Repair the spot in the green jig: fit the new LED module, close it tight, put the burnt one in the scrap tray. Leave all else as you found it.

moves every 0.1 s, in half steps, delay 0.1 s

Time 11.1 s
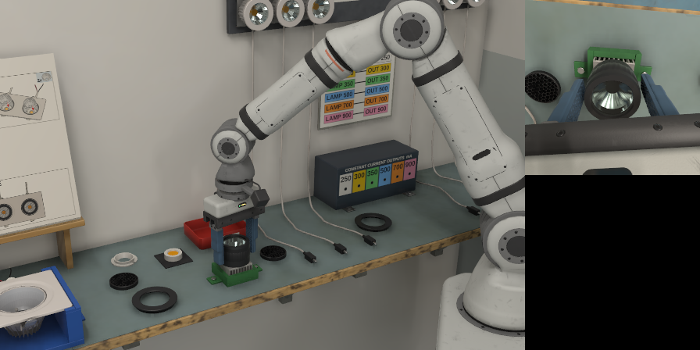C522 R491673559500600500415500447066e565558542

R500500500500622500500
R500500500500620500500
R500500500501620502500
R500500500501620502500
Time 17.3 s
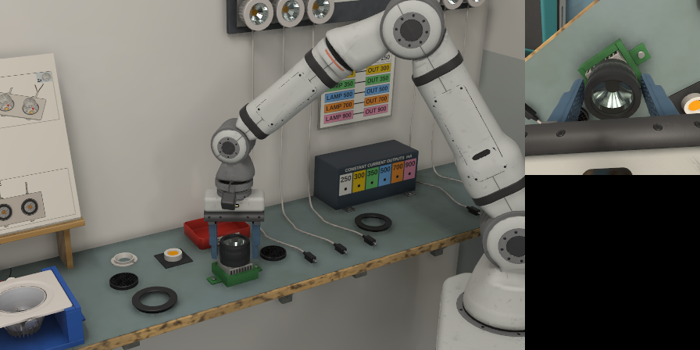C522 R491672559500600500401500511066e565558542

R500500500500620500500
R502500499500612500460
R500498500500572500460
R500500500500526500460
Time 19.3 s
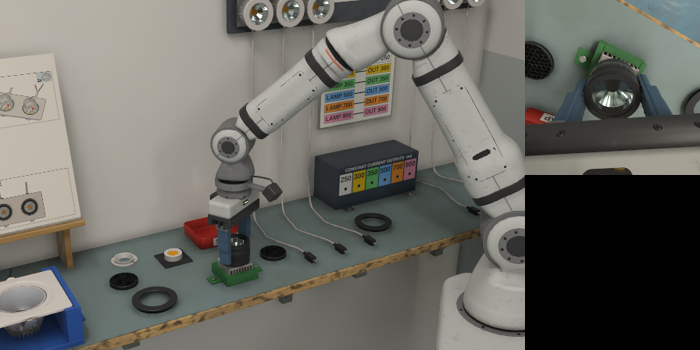C522 R491672559500600500459500409057e565558542

R500500500500378500500
R500500500500378500500
R502500499500380500500
R502500499500380500500
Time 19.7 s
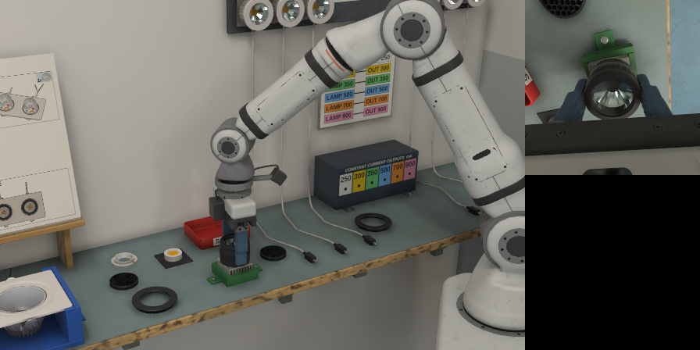C522 R491672559500600500546500411057e565558542

R502500499500378500500
R502500499500378500500
R502500499500380500500
R502500499500380500500
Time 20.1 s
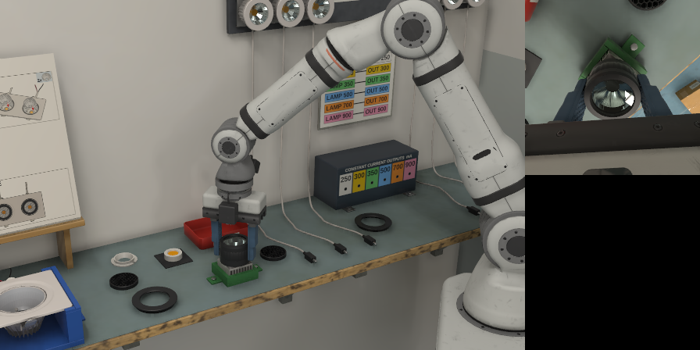C522 R491672559500600500598500481057e565558542

R502500499500378500500
R502500499500386500500
R502500499499428498500
hold
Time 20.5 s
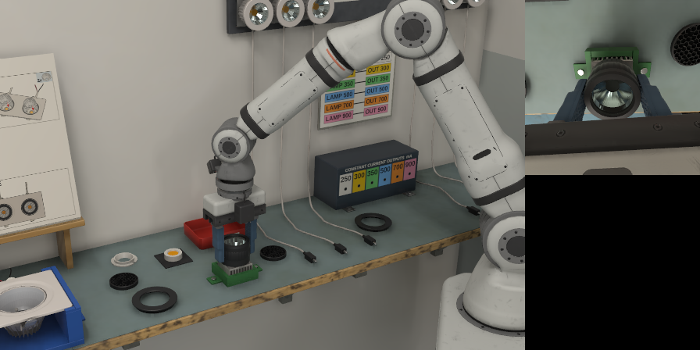C522 R491672559500600500580500560057e565558542

R502500499500496500500
hold
hold
R500500500499500498510
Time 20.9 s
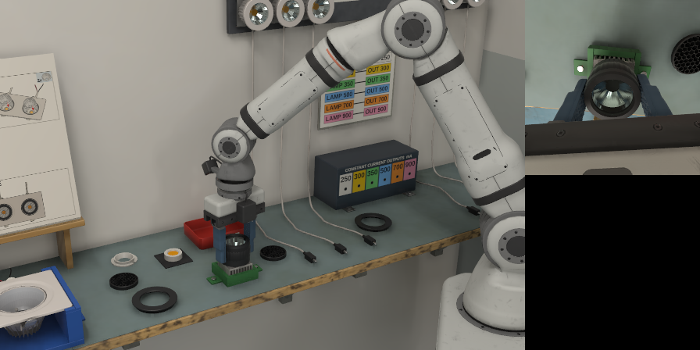C522 R491672559500600500577500564057e565558542

R500500500500500500509
hold
hold
R500500500500510500500
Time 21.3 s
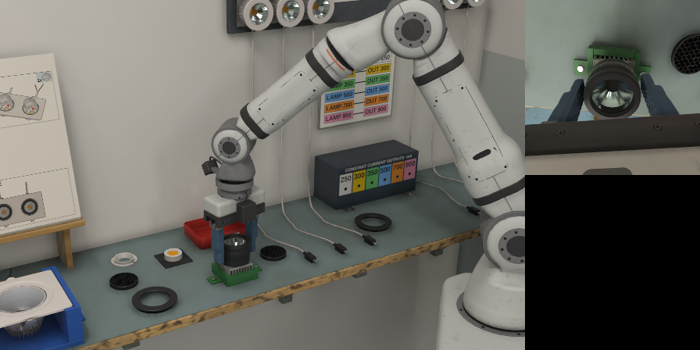C522 R491672559500600500577500564066e565558542

R500500500500550500500
R500498500500594500500
R500498500500616500500
R500500500498622501500
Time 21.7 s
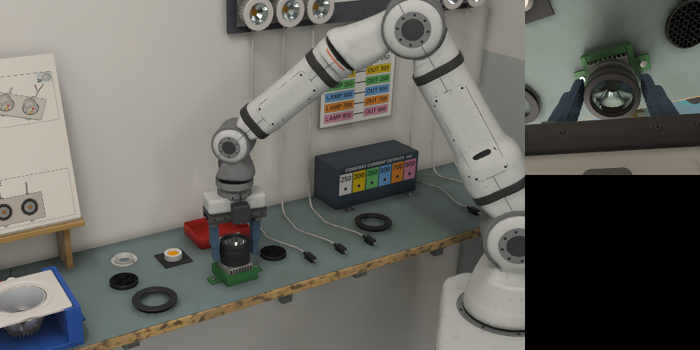C522 R491672559500600500598500522066e565558542

R500500500498622501500
R502500499499622498500
R502500499499620498500
R500500500500620500500
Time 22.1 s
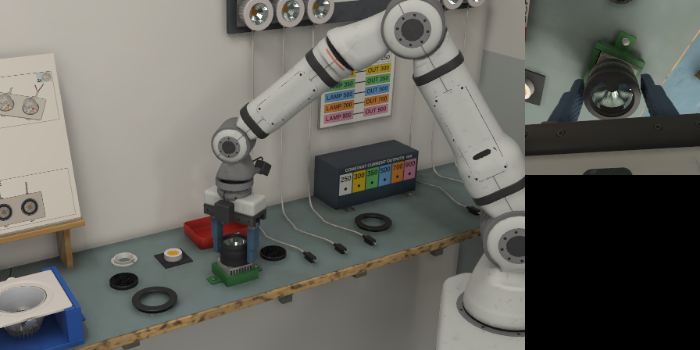C522 R492672559500600500578500437066e565558542

R500498500500622500500
R500498500500622500500
R500500500500622500500
R500500500500620500500
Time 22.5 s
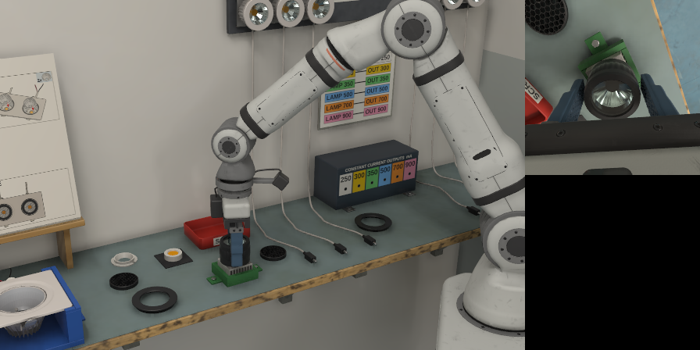C522 R491672559500600500499500400066e565558542

R500500500500620500500
R500500500500622500500
R500500500498622501500
R500500500498620501500
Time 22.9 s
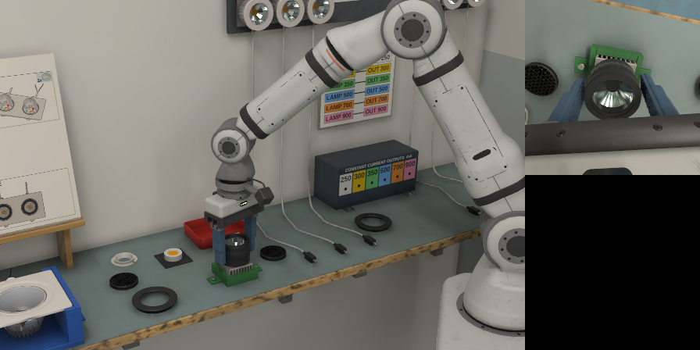C522 R491672559500600500421500438066e565558542

R500500500500620500500
R500500500500614500460
R500498500500572500460
R500498500500526500460
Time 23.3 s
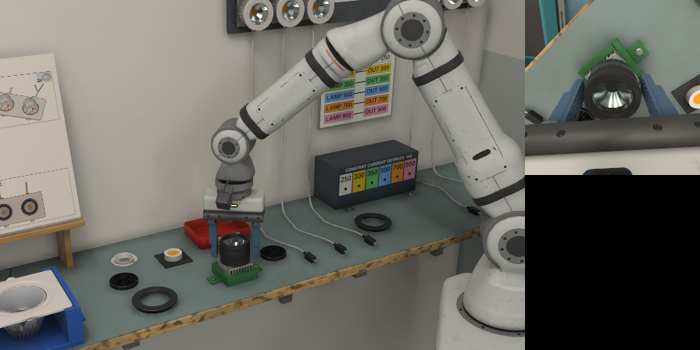C522 R491672559500600500401500517063e565558542

R500500500500504500460
R500500500500492500490
R500500500500450500490
R500500500500406500490
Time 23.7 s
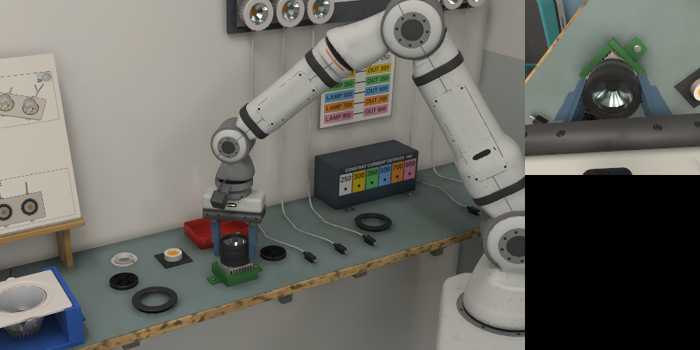C522 R491672559500600500401500515057e565558542

R502500499500384500500
R502500499500382500500
R502500499500382500500
R500500500500380500500
